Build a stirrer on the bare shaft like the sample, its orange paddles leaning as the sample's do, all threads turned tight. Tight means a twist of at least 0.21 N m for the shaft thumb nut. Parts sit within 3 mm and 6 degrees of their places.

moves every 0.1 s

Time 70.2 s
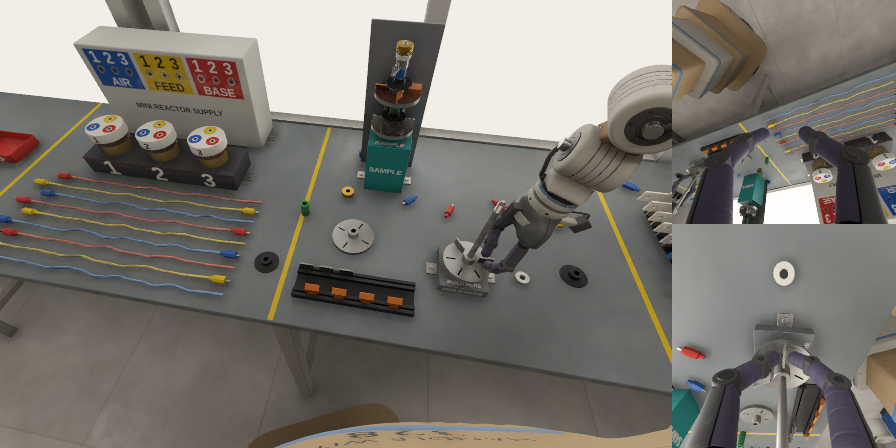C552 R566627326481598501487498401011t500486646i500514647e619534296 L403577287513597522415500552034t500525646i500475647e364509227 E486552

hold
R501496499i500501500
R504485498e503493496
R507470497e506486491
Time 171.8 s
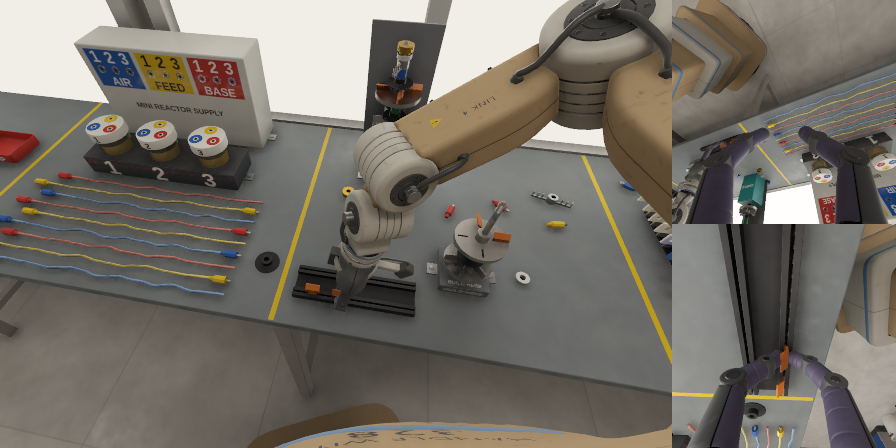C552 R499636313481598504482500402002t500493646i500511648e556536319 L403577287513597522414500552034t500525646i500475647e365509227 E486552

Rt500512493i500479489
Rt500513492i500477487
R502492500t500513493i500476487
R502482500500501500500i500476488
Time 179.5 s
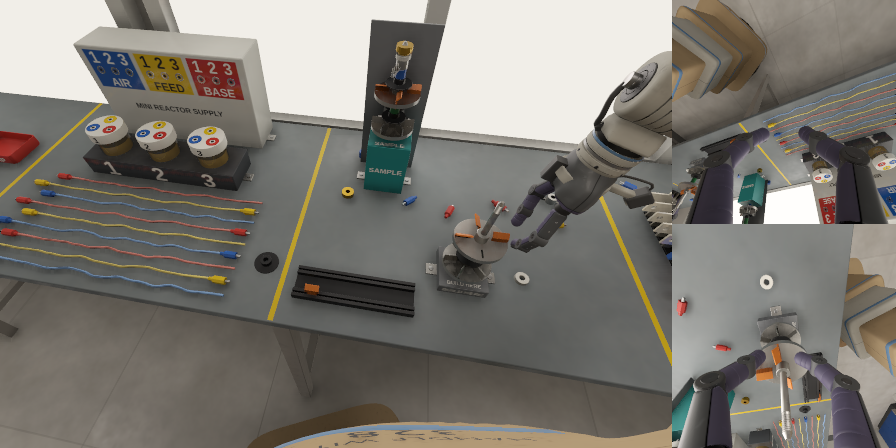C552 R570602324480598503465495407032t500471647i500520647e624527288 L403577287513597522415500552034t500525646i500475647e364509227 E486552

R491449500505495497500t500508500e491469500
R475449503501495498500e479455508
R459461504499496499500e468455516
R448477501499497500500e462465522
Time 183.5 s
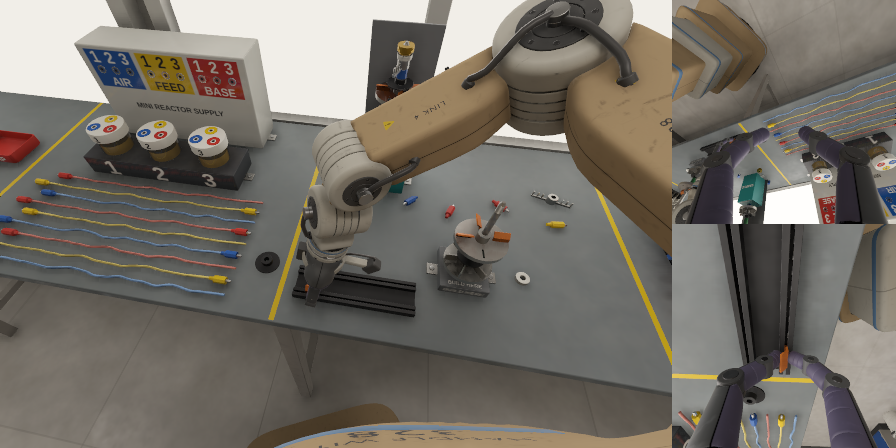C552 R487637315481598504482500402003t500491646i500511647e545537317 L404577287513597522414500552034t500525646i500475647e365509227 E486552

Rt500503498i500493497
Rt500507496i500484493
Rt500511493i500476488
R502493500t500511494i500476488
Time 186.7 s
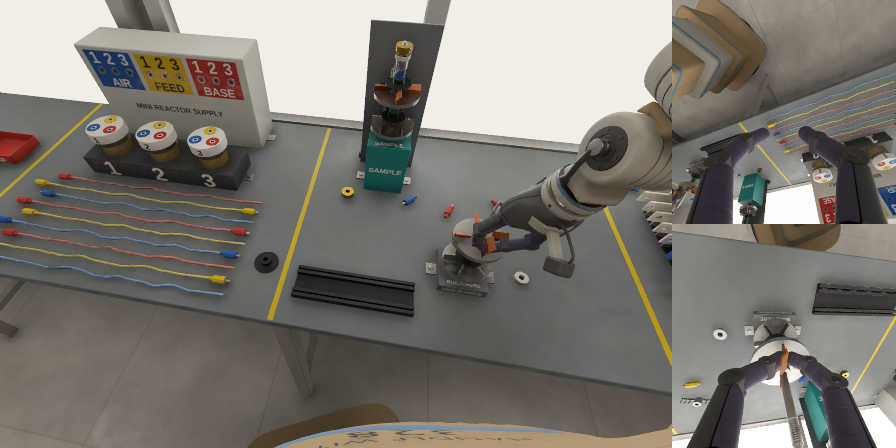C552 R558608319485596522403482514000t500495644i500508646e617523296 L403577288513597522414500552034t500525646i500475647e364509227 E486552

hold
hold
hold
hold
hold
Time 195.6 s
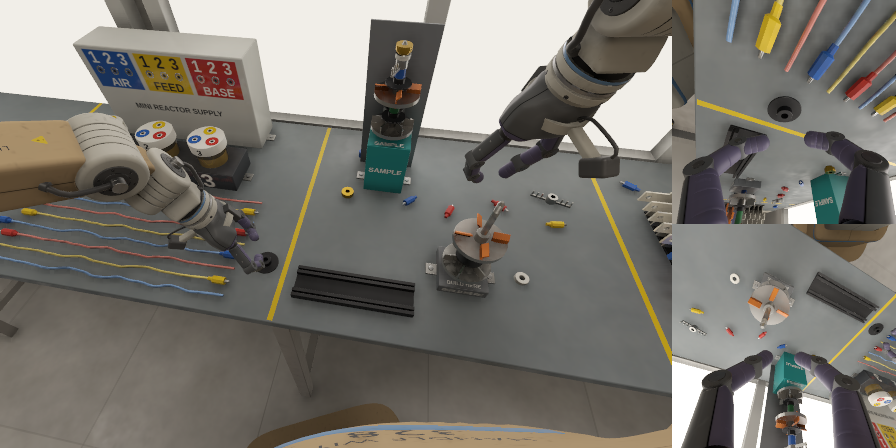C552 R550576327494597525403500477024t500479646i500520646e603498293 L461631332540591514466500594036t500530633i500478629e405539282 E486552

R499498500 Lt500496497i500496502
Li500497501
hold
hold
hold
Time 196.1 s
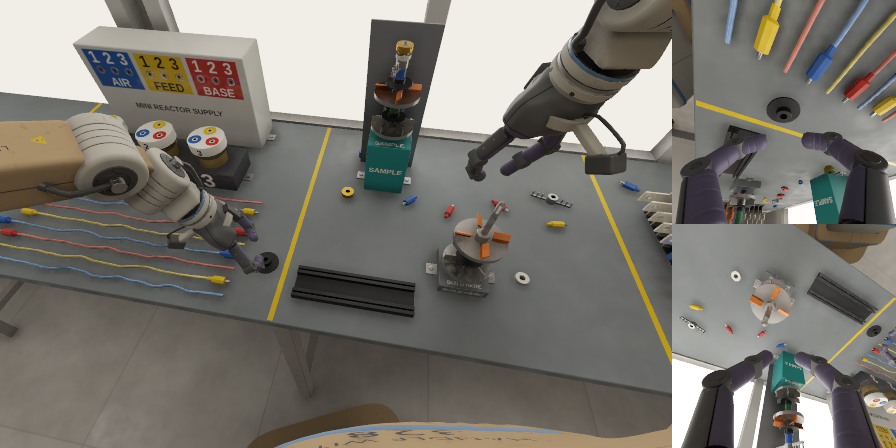C552 R550576328493596525403500475024t500479646i500520646e604499293 L461631332540591514466500594035t500526630i500475631e405539282 E486552

hold
R498499498 L498499498
hold
L498499498
hold
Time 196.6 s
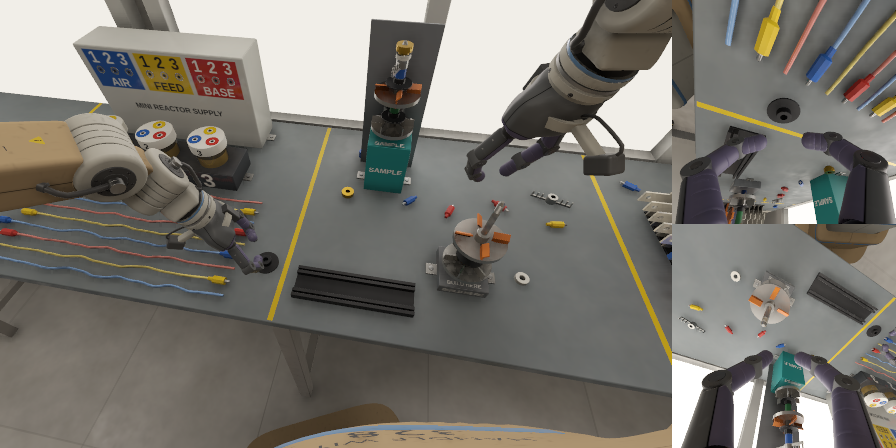C552 R550576328493596525403500476024t500479646i500520646e604499293 L461632332540591514466500594036t500526630i500475631e405539282 E486552

hold
L503512501
L506525502
L506528501
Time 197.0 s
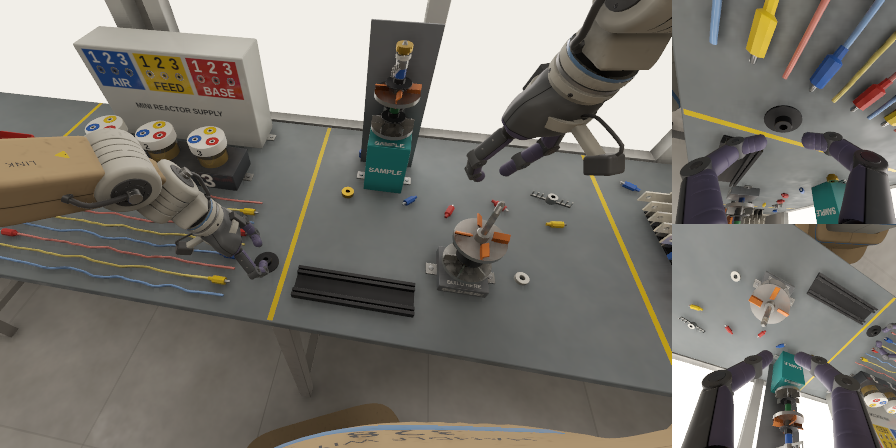C552 R550576328493596525403500476024t500479646i500520646e604499293 L462638333540591514466500594036t500526630i500475631e407544282 E486552

R499498499 L502520500
L500511499
hold
hold
hold
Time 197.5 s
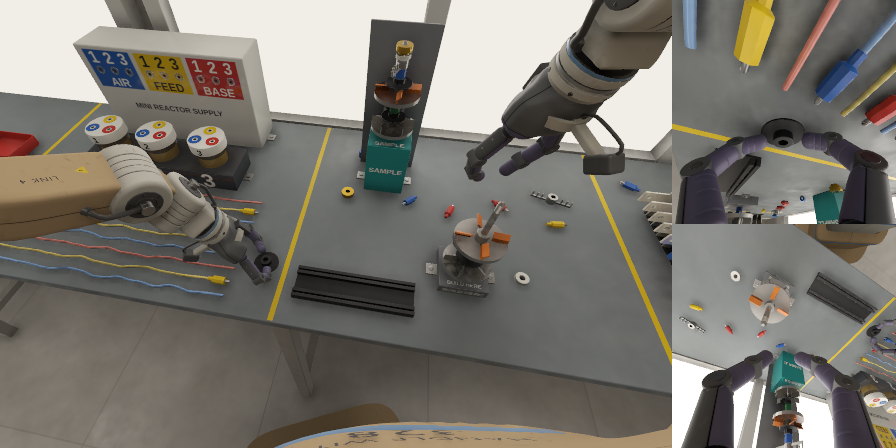C552 R549576328493596525403500475024t500479646i500520646e604498293 L463643333540591514466500594036t500526630i500475631e409548283 E486552

hold
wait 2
R512502502499490500500 Lt500495500i500505500
R526505506499479499500 L499497498
R539511509499471499500 L499489495500501500500i500505500
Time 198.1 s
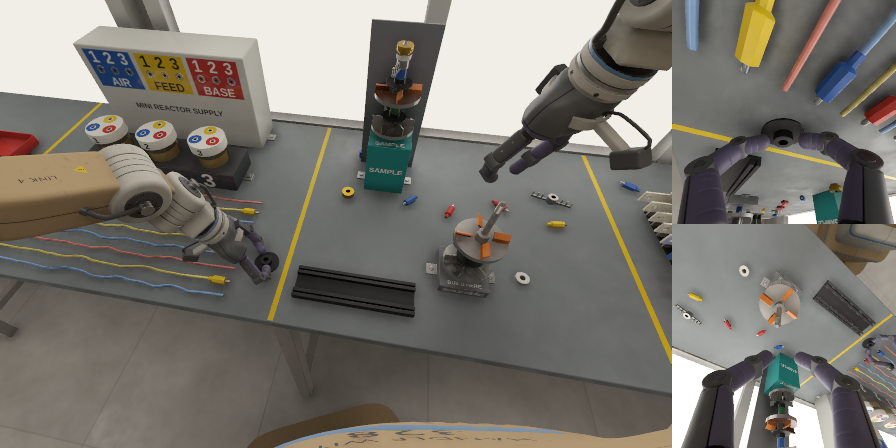C552 R555577329490597523407500462024t500479646i500520646e610503291 L463643333540591514466500594029t500523630i500477631e410548283 E486552

R545516510498465498500 L496479490500504500500t500497500i500505500
R539523506498465498500 L490470478500509500500i500505500
R527528500499468498500e515522494 L485464467500515500500t500498500i500505500
R512535492500467498500e508517499 L481460459500519500500t500497500i500505500
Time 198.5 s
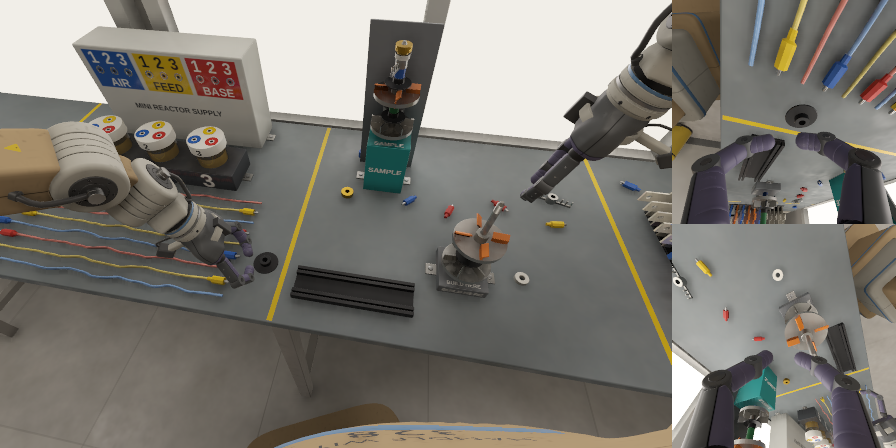C552 R570589332482598513440499420024t500479646i500520646e621516286 L458630323541591509481499598020t500520630i500483631e400538280 E486552

R499538486500467497500e501513506 L481459456499521499500t500496500i500505500
R492537484500470497500e498515511 L481458454499523499500t500496500i500505500
R489529486500476498500e496513512 L481458454499524500500t500496500i500505500
R492516491500486500500 L481458454499524500500t500496500i500505500
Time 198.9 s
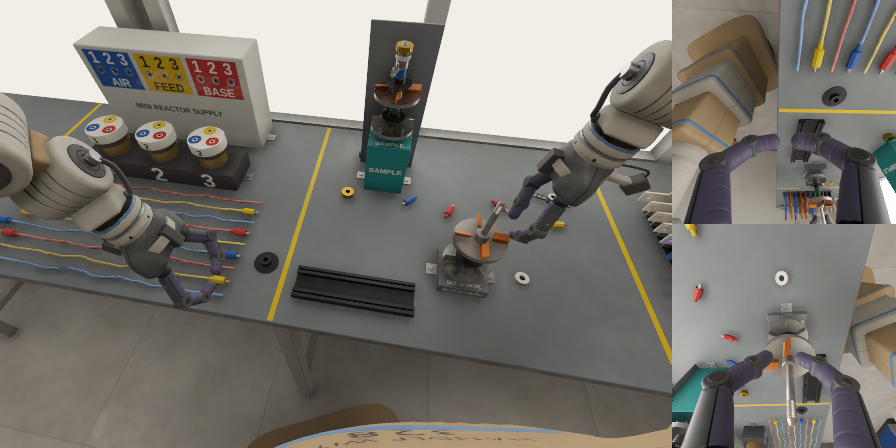C552 R568603326482598505475500403024t500479646i500520646e621521289 L451613305542591496513499599010t500515631i500489631e389523271 E486552

R497504496500495500500 L481459455499524500500t500496500i500505500
L481459455499525500500t500496500i500505500e490466476
L481458455498525500500t500496500i500505500
L482458455498525500500t500495500
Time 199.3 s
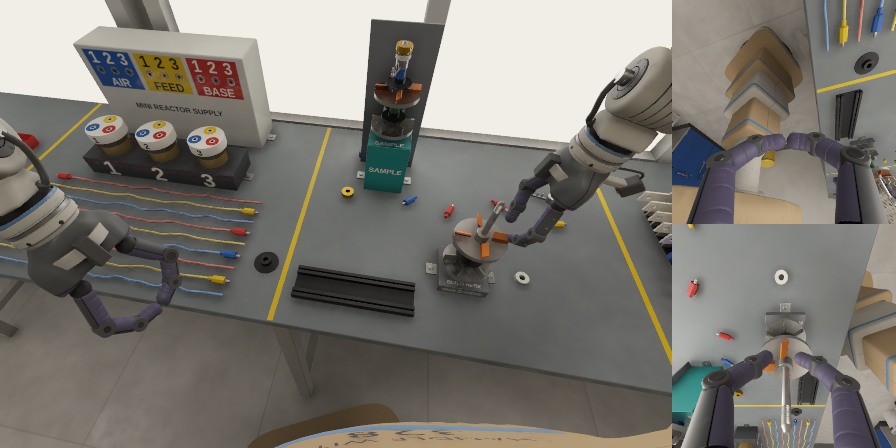C552 R568604326481598504477500403024t500479646i500520646e621522290 L443596286538591482545499589000t500510631i500494631e383509261 E486552

L482458454499526500500t500495500
L482458454499526500500t500495499
L482458455498526501500t500499498i500504498
L485464462498522501500t500498498i500505497
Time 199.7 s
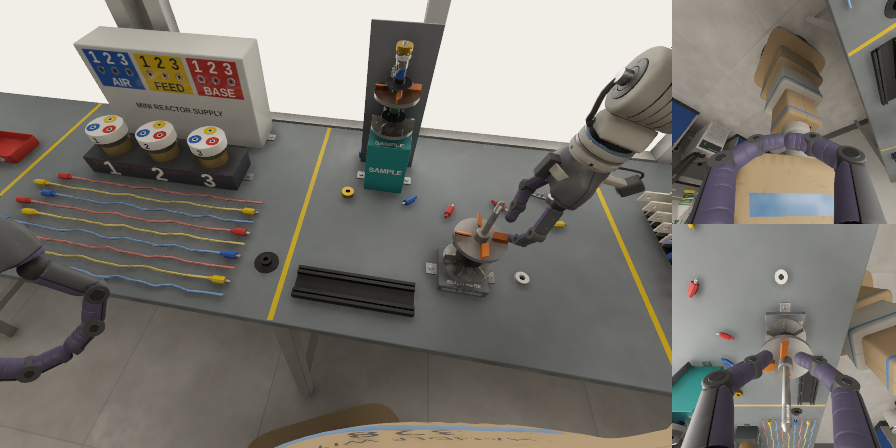C552 R568604326481598504477500403024t500479646i500520646e621522290 L435579268528591470574499568000t500508631i500495631e380498247 E486552

L488471470499518500500
L493482482499511500500
hold
L499498498
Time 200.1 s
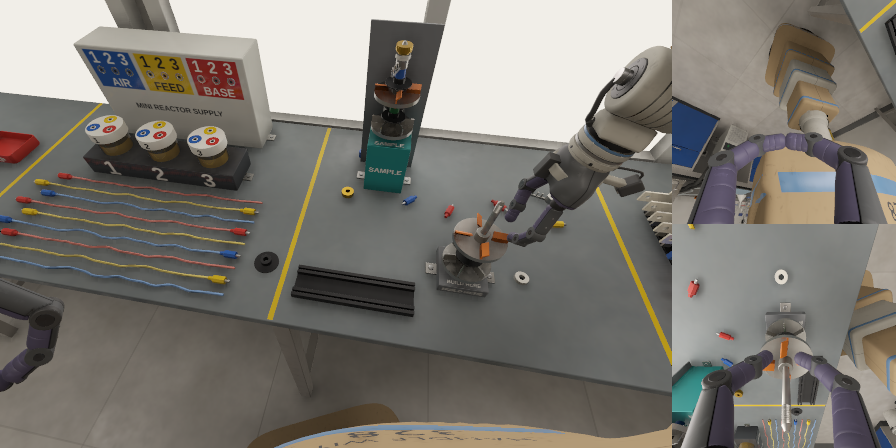C552 R568604326481598504477500403024t500479646i500520646e621522290 L433574263524591466582500558000t500508630i500495631e380493241 E486552

Lt500498498i500503498
R500500498 Lt500499498
R500508498
R499515499e500511505
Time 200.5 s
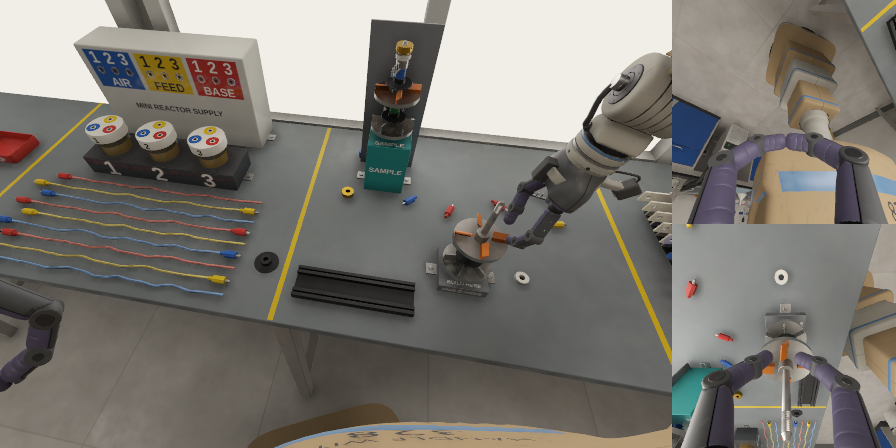C552 R568606326482598504477500403024t500479646i500520646e621523291 L433573262524591466582500558000t500509630i500496630e380493241 E486552

R500515501
R501509503
R501503504
R500499503
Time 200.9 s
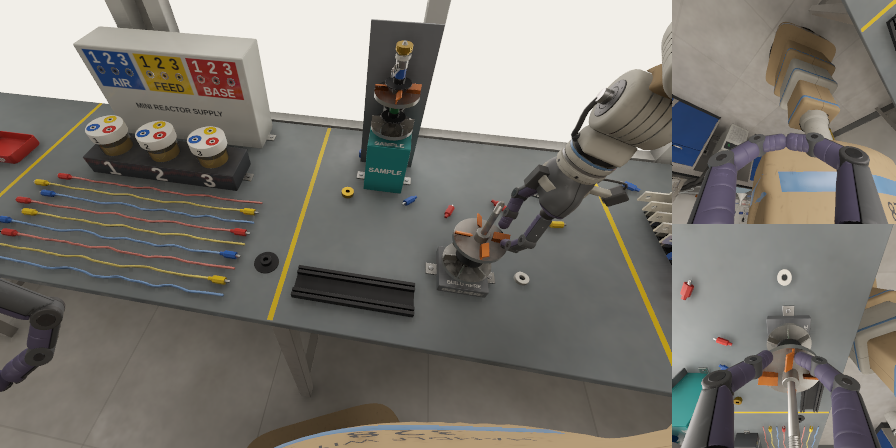C552 R568610328481598504477500403024t500479646i500520646e621526292 L433574262524591466582500558000t500509630i500496630e380493241 E486552

R500498502
R501498502
Li500502498
R500499500i500499500
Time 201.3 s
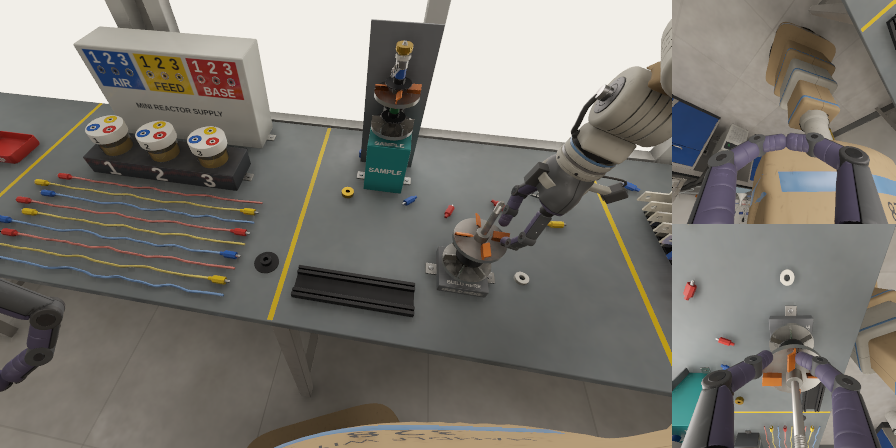C552 R568610329481598504477500403025t500479646i500521646e620526292 L433574262524591466582500558000t500509630i500496630e380493241 E486552

Lt500499499
Li500502499
hold
Ri500498500
hold
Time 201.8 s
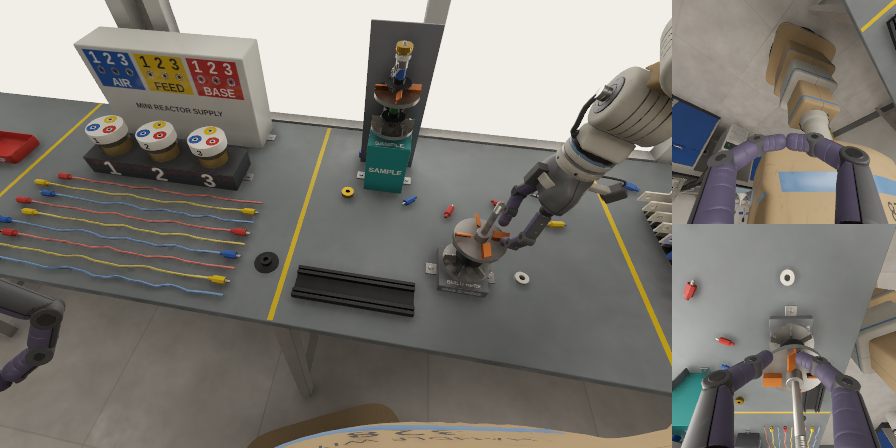C552 R568610329481598504477500403025t500479646i500521647e620526292 L433574262524591466582500558000t500509629i500495630e380493241 E486552

hold
L504509510500494500500t500501500i500500499e503503510
R500499500 L509520523500487500500t500508501i500491501e504510520
L513529535500481500500t500515501i500481501e504518529
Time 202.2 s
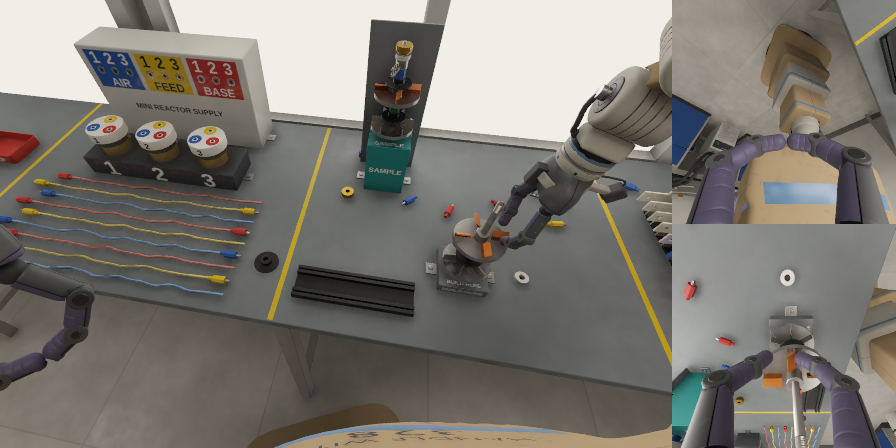C552 R568610329481598505477500403024t500479646i500520647e620526293 L435578267527591467576501564000t500511630i500494630e381495246 E486552

L515534541500477500500t500517502i500479501e504523532
L516537543501475500500
R500497498 L517538544501474500500t500505501
R500491496 L517537545502474500500t500501500i500497500
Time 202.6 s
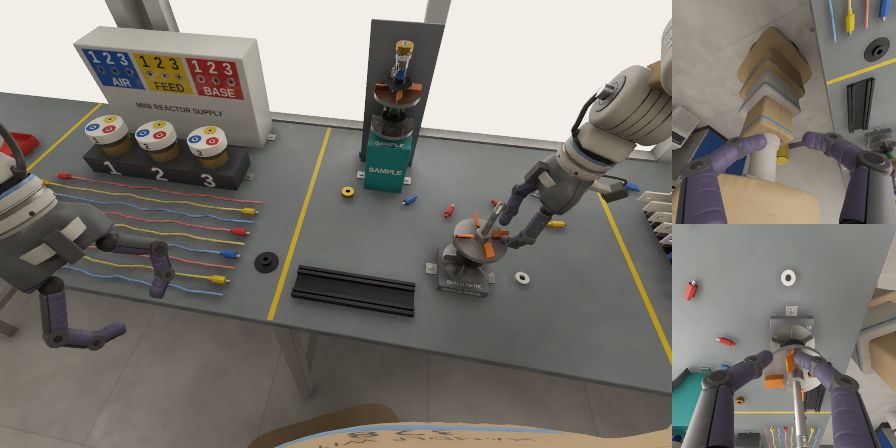C552 R568610329481598505477500403024t500479646i500519647e620525292 L442593285536591477551502586037t500527632i500474631e383505258 E486552

R500483493 L517538546502474500500t500499499
R502470492i500501500 L517537544502475499500i500501500
R502459491500502501500 L517538544501474499500t500499499
R495451492500506501500 L517536544501475500500
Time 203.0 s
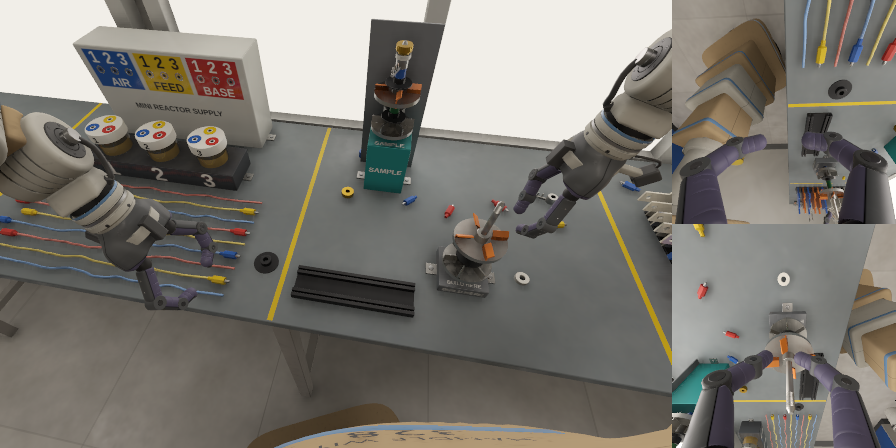C552 R569597326480598506474500403024t500479646i500520647e623523288 L450611307542590493513502599036t500526631i500474631e388519270 E486552

R485447493500510502500e493472496 L518537545502474500500
R471452498501513502500e484465503 L517537544502474500500
R460460501501515503500e477466509 L517537544502475500500
R458473504501515503500 L515532538501478500500
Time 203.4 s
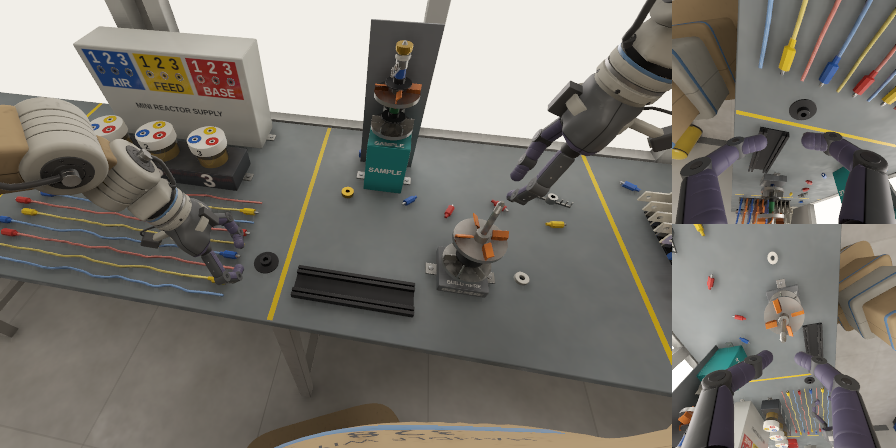C552 R557579326479597511456501410024t500479646i500520647e618511288 L457627326541591508479501598035t500526630i500475631e398533279 E486552

R465483505501512503500 L512524530501482500500
R479491502500507502500 L507513517502489500500
hold
hold
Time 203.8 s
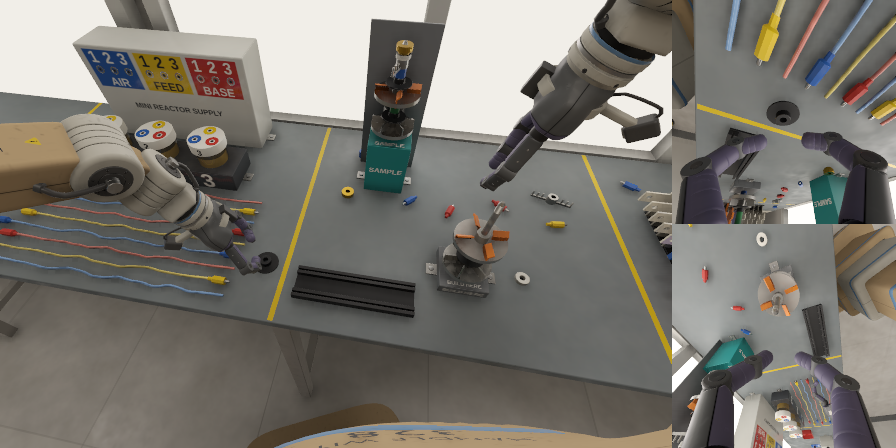C552 R549576328478597513448500414024t500479646i500520647e612506292 L460632332540591514466500594035t500526630i500475631e404540281 E486552

hold
hold
hold
L505507501
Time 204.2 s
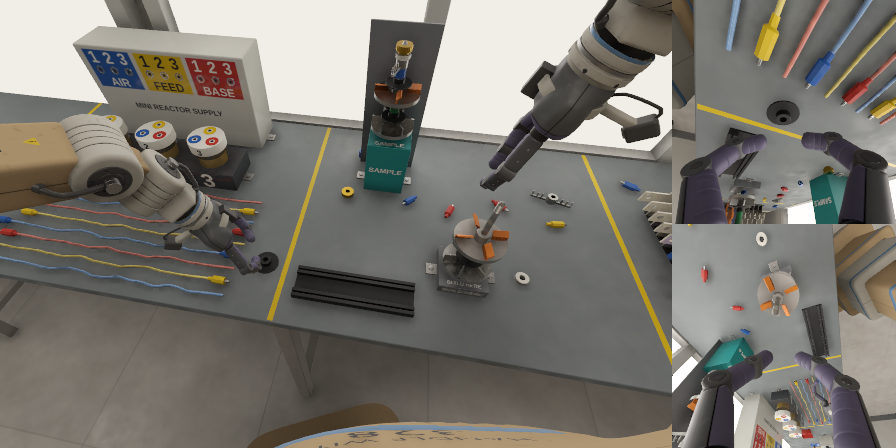C552 R549576328478597513449500414024t500479646i500520647e612506292 L460632332540591515466500594035t500526630i500475631e403540281 E486552

L510516502
L510520501
L505519500
L501516499
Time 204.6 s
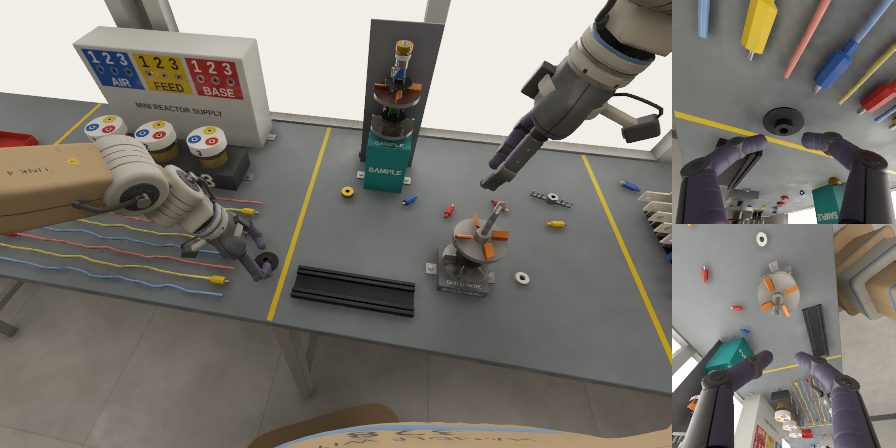C552 R549576328478597513449500414024t500479646i500520647e612506292 L463640333540591514466500594035t500526630i500475631e408546282 E486552

L500511498
L499506498
L499501499500500500500
hold
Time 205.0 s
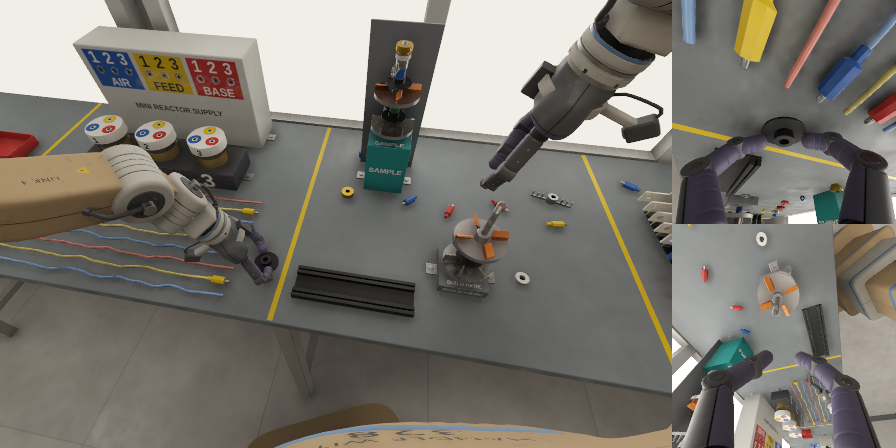C552 R549576328478597513449500414024t500479646i500520647e612506292 L463643333540591514466500594035t500526630i500475631e409549283 E486552

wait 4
Lt500495500i500505500
hold
Li500505500
Lt500497500i500505500
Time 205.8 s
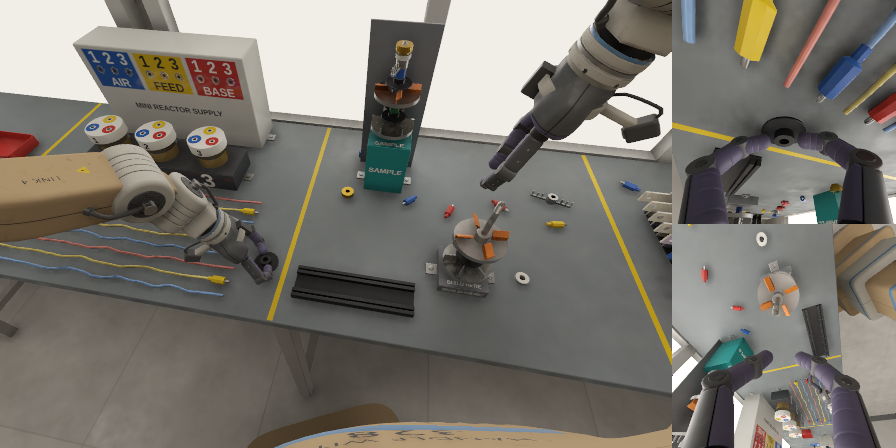C552 R549576328478597513449500414024t500479646i500520647e612506292 L463643333540591514466500594027t500522630i500479631e410548283 E486552

Li500505500
Lt500498500i500505500
Lt500497500i500505500
Lt500496500i500505500
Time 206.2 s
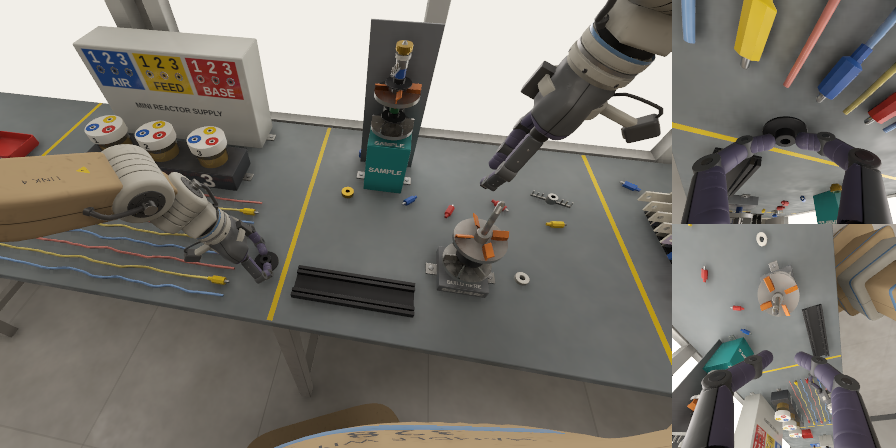C552 R549576328478597513449500414024t500479646i500520647e612506292 L463643333540591514466500594020t500520631i500484631e410548283 E486552

Lt500499498i500503498
Lt500496496i500509494
Lt500492494i500514490
Lt500491495i500515491
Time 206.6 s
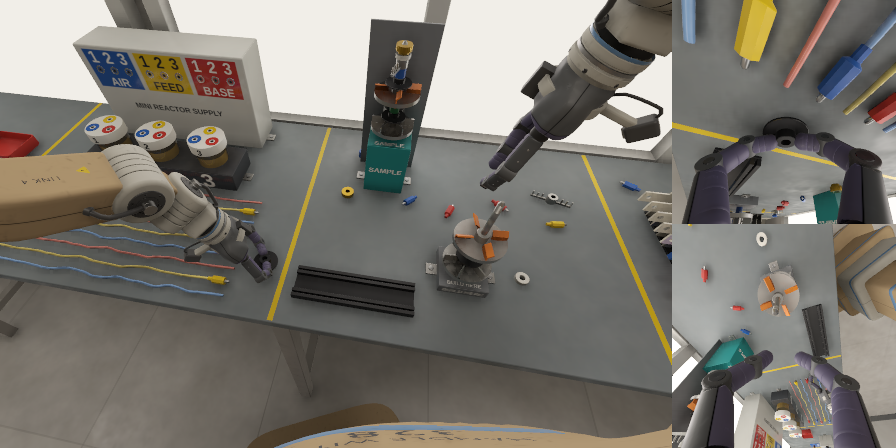C552 R549576328478597513449500414024t500479646i500520647e612506292 L463643333540591514466500594016t500518629i500486629e410548283 E486552

L499493497500501500500t500490496
L497484494500503500500
L493473485500508500500i500515492e487477498
L487466472500514500500e477468492
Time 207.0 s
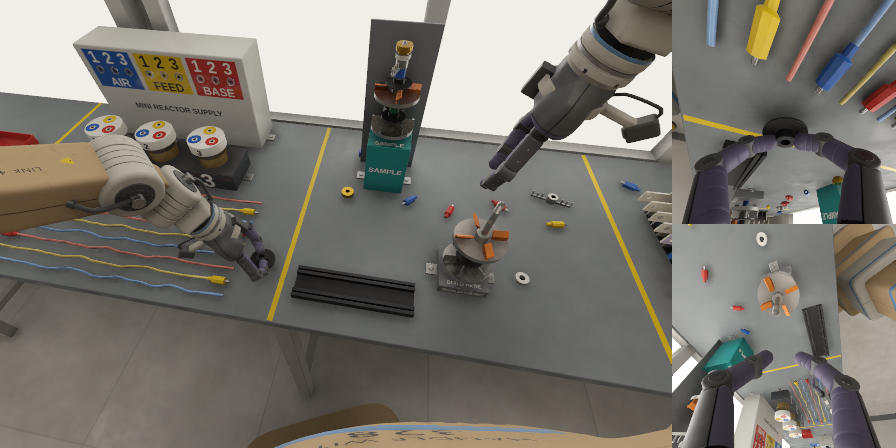C552 R549576328478597513449500414024t500479646i500520647e612506291 L462637331540591512471500596016t500518629i500485630e406544282 E486552

L483461461500519500500e471463489
L481459456500522500500
L480458455499523500500
L481458455499524500500
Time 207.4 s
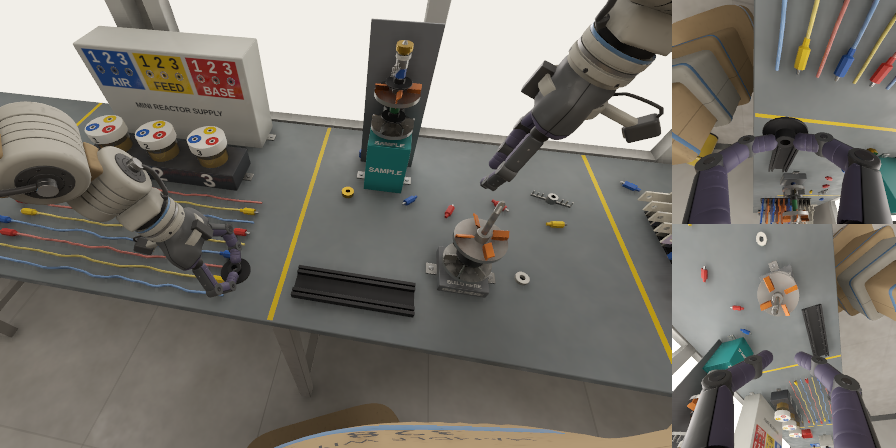C552 R549576328478597513449500414024t500479646i500520647e612506292 L455621314542591501499499600016t500518629i500485630e394528276 E486552

L480458455499525500500
L481459455499524500500
L481459455498524500500
L481458455498524500500e490466475
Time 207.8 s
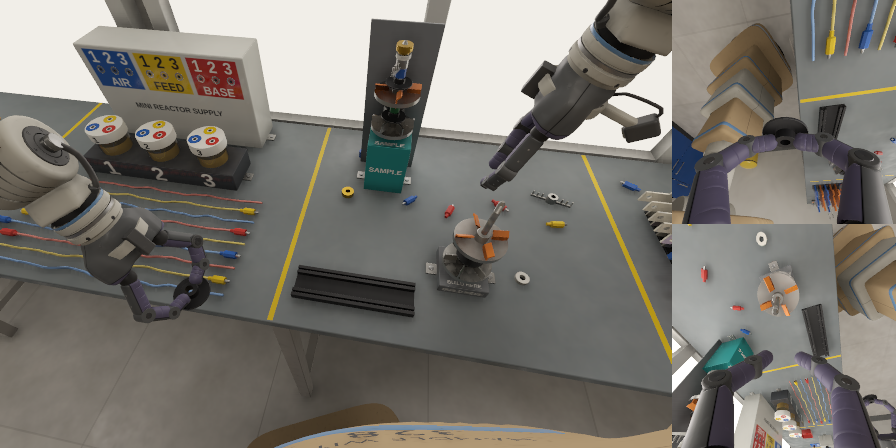C552 R550576328478597513449500414024t500479646i500520647e612506292 L447604296540591487533499594016t500518629i500485630e386514266 E486552

L481458455499524500500e492466473
L481459455499524500500
L481458454499525500500
L481458455498524500500
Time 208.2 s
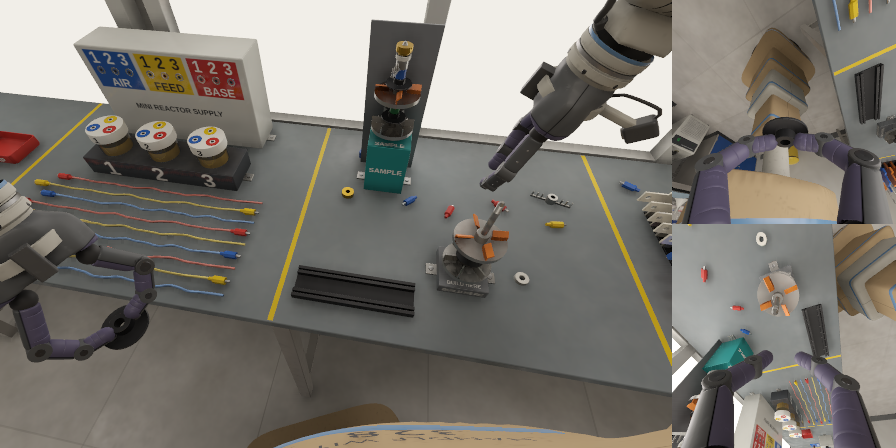C552 R549576328478597513449500414024t500479646i500520647e612506292 L439588277533591475562499578016t500518629i500485630e381501253 E486552

L483461459498522500500
L486467465499519500500
L490476475499514500500
hold
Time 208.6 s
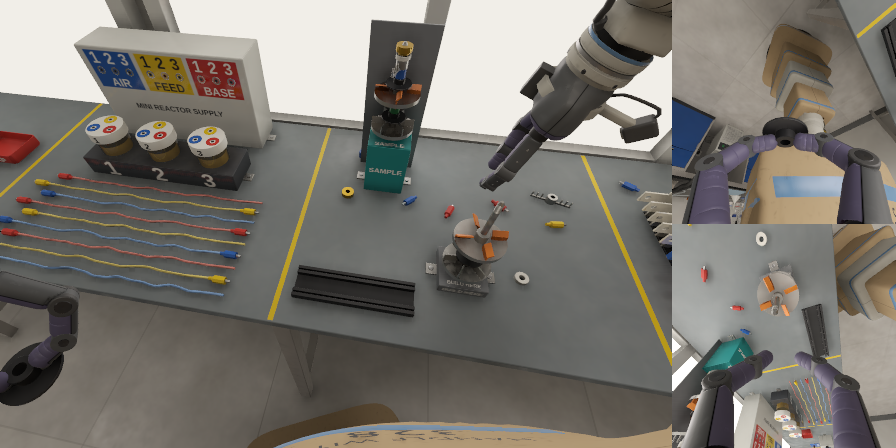C552 R549576328478597513449500414024t500479646i500520647e612506292 L433574263525591467581499559016t500518629i500485630e380493241 E486552

L499496497
L500499499499501500500
hold
hold
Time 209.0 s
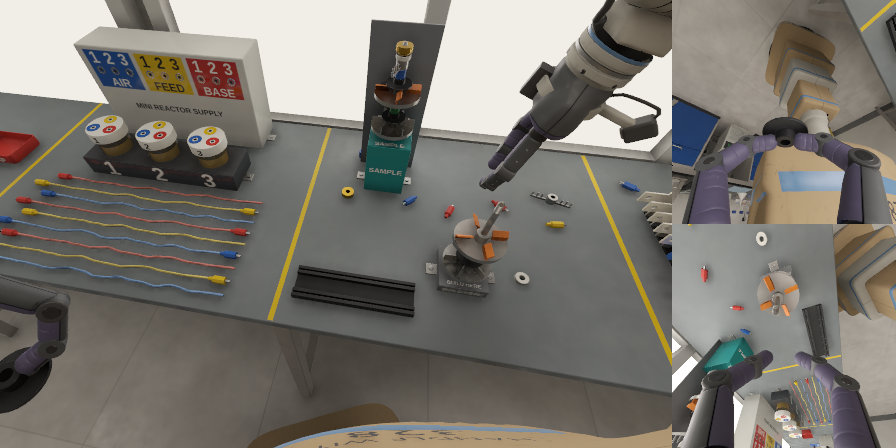C552 R549576328478597513449500414024t500479646i500520647e612506292 L433574262525591465582500558016t500518629i500485630e380493241 E486552

B500500497
B500500488
B501499475
B502498462
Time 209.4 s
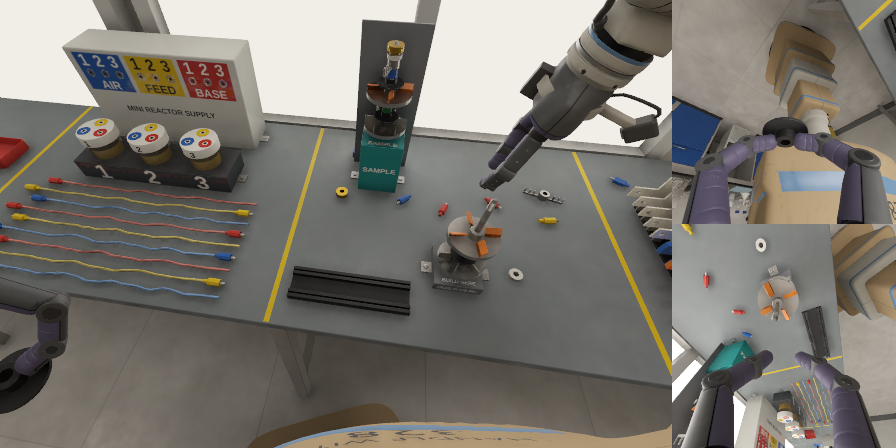C552 R550576328478597513449500414024t500479646i500520647e612506292 L433574263525591465582500557016t500518629i500485630e381493241 E486552

B502497451
B502497441
B502497431
B502497426
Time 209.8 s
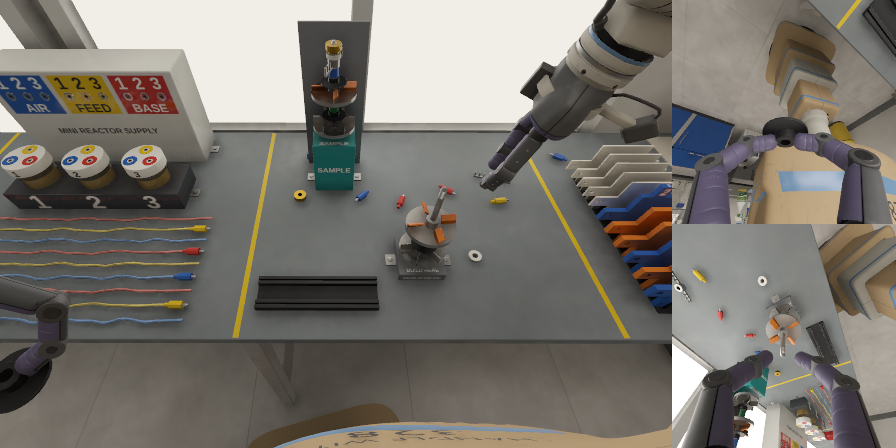C552 R550576328478597513449500414024t500479646i500520647e612506292 L433574262525591465582500557016t500518629i500485630e380493241 E486552

B502496423
B503496420
B503496422
B503497427
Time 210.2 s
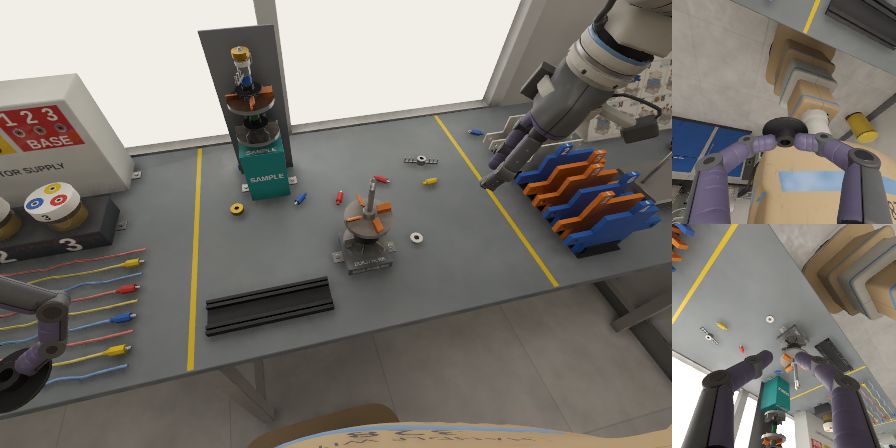C552 R549576328478597513449500414024t500479646i500520647e614507289 L433574262524591465582500557016t500518629i500485630e381493245 E486552

B502497432
B502497439
B502497449
B501498462
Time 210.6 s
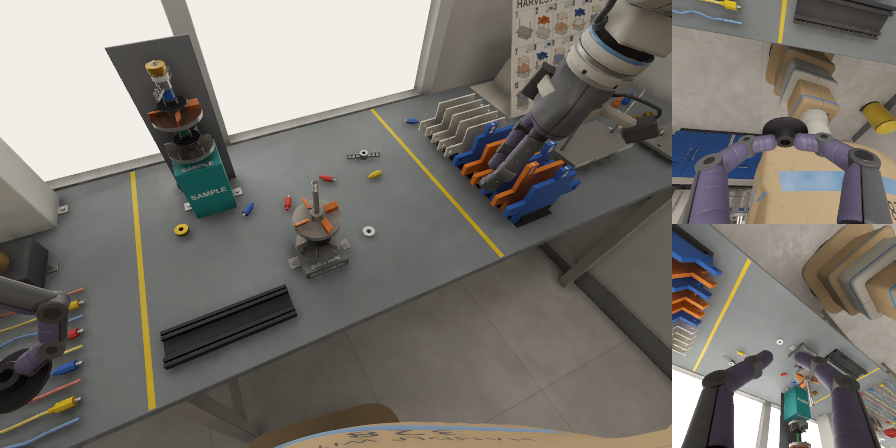C552 R549576328478597513449500414024t500479646i500520647e612507292 L433574262524591465582500557016t500518629i500485630e380493241 E486552

B501499475
B501500488
B502500492
B505499485
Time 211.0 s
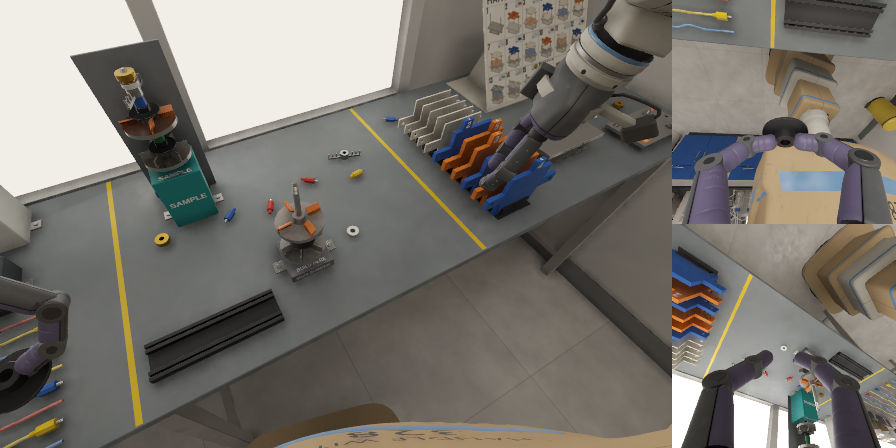C552 R549576328478597513449500414024t500479646i500520647e612506292 L433574262524591465582500557016t500518629i500485630e380493241 E486552

B510497473
B516496460
Lt500492496i500516490 B521494448
B523493439
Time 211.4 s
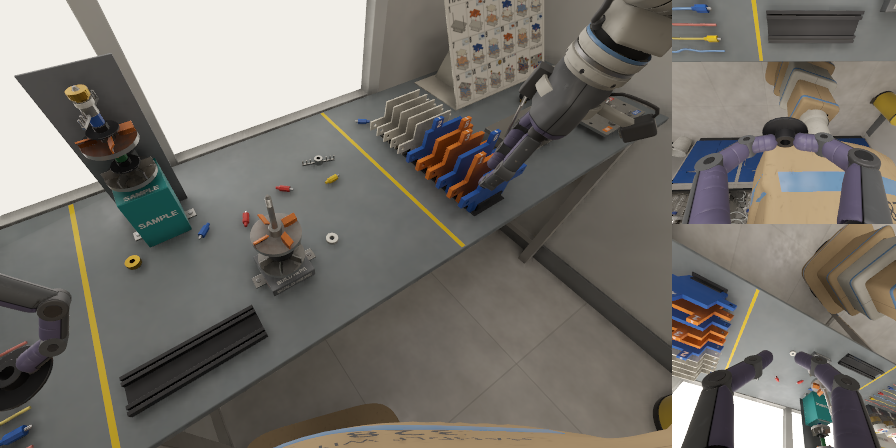C552 R549576328478597513449500414024t500479646i500520647e613506292 L433574263525591466582500557016t500518629i500485630e381493246 E486552

B526492430
B528492426
B530491423
B530491421
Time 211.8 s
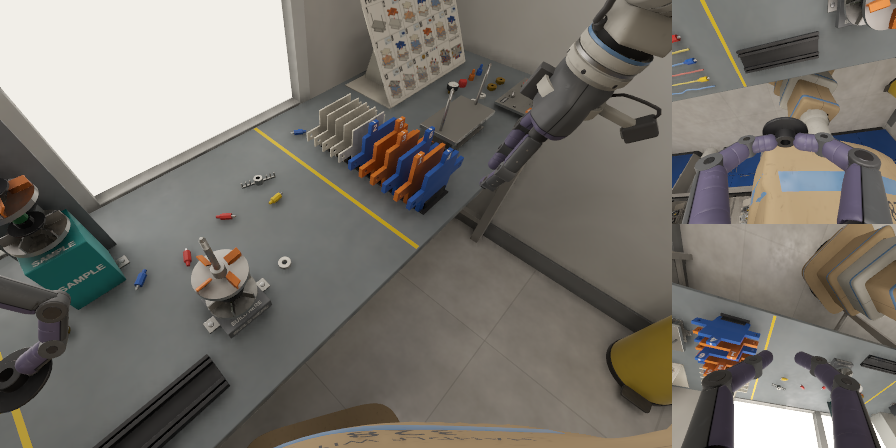C552 R550576328478597513449500414024t500479646i500520647e612507292 L433574263525591465582500557016t500518629i500486630e381493242 E486552

B529491423
B528491426
B527492430
B522494441
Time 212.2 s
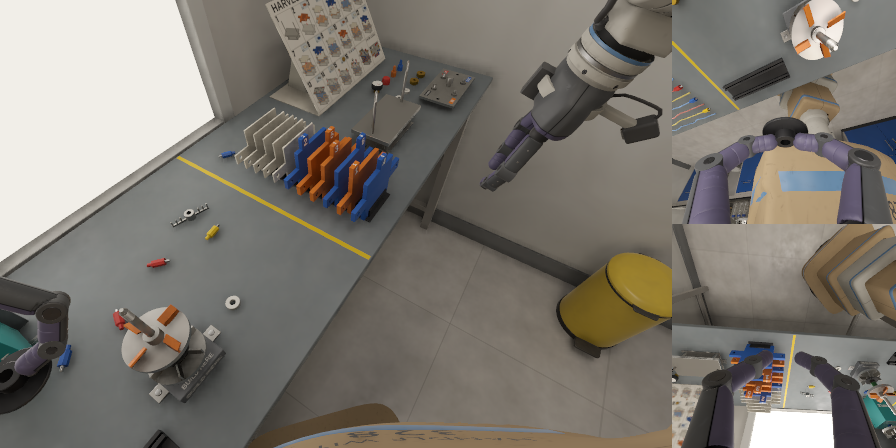C552 R550576328478597513449500414024t500479646i500520647e612506292 L433574262524591465582500557016t500518629i500486630e380493241 E486552

B519495450
B515495460
B511497472
B505499486
